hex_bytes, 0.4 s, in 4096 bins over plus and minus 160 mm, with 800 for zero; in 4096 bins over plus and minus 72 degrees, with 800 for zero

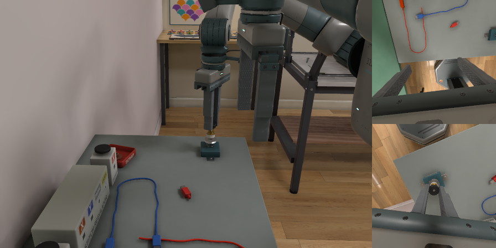R 76 389 889, 0 100 0, -51 0 -86, 27. L 118 230 555, 0 100 0, -3 0 100, 128. Camera 483, 0 40 92, 100 -1 0

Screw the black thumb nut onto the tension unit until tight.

8067F77FF800802A10DF37FD7FB800800800800000
